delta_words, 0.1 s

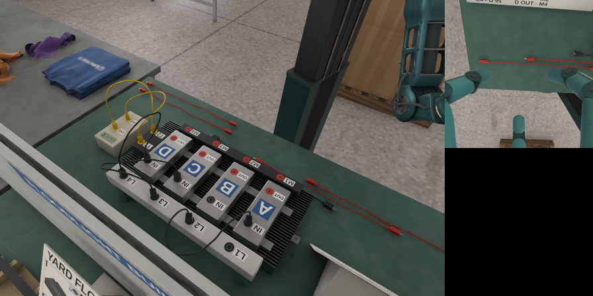R 554 469 317, 0 100 0, -49 0 87, 87, tips 0 -52 152, 45 26 153, -45 26 153. Base. Camera 769, 2 74 67, 100 -3 0

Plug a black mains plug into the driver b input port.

R right 0 open 1i499500500m500500500 B500500439
